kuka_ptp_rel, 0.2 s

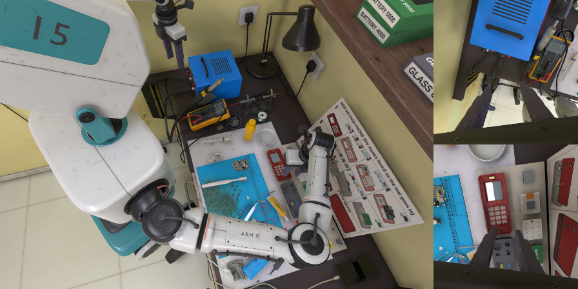R joints 87 54 -95 85 90 -83 -18, 509 -340 58, -2 1 -100, 75 -66 -2, 38. L joints 126 53 -109 106 113 -94 50, 423 259 251, 0 0 -100, 0 -100 0, 60. Torso joints 304. Base. Camera 82 -364 898, 31 33 -89, 75 -66 2

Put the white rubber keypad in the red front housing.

R: PTP_REL {A1 -0.23, A2 -1.45, A3 0.58, A4 -3.96, A5 0.07, A6 -0.69, A7 13.20}
R: GRIP(55.9)
L: PTP_REL {A1 0.09, A2 -0.03, A3 0.05, A4 -0.04, A5 0.08, A6 -0.10, A7 0.01}
SET_torso({t1 -0.8})
